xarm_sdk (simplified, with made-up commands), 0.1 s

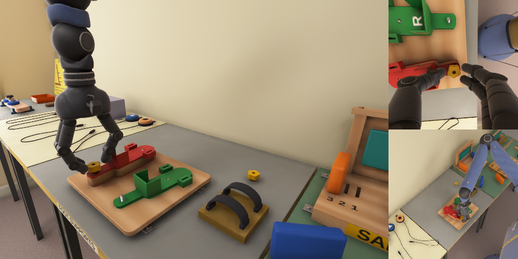R 552 -148 869, 0 0 -100, -87 48 0, 33, tips 0 -28 176, 15 28 178, -15 27 178. Camera 204 -547 1112, 88 34 -34, 36 -93 0
arm.set_servo_cartesian([552.4, -148.5, 868.9, 179.8, 0.0, -119.0])
arm.set_gripper_position(186)
arm.move_thumb(0.0, -28.4, 176.2)
arm.move_index(15.2, 27.6, 178.3)
arm.move_middle(-15.2, 27.1, 178.0)

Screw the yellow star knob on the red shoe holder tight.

arm.set_servo_cartesian([552.7, -147.2, 868.6, 180.2, 0.2, -94.2])
arm.set_gripper_position(189)
arm.move_thumb(0.0, -28.3, 176.1)
arm.move_index(15.2, 27.5, 178.4)
arm.move_middle(-15.2, 27.2, 178.1)
